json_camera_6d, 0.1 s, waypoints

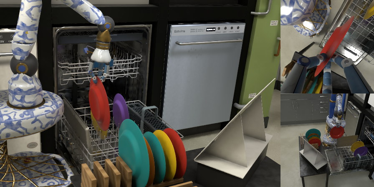R -189 -58 1632, -17 94 30, 88 1 48, 0, tips 0 -9 146, 5 4 147, -6 4 146. Base. Camera 1264, 6 -93 -36
{"arm": {"position": [-0.189, -0.058, 1.632], "rotation": [-0.451, -0.343, 0.824, 0.877, 0.005, 0.481], "gripper": 0.000, "thumb": [0.000, -0.009, 0.146], "index": [0.005, 0.004, 0.147], "middle": [-0.006, 0.004, 0.146]}, "base": [0.000, 0.000, 0.000]}

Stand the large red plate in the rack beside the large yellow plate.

{"arm": {"position": [-0.212, -0.066, 1.731], "rotation": [-0.450, -0.350, 0.822, 0.877, 0.003, 0.481], "gripper": 0.013, "thumb": [0.000, 0.008, 0.137], "index": [-0.017, -0.010, 0.130], "middle": [0.014, -0.008, 0.131]}, "base": [0.000, 0.000, 0.000]}
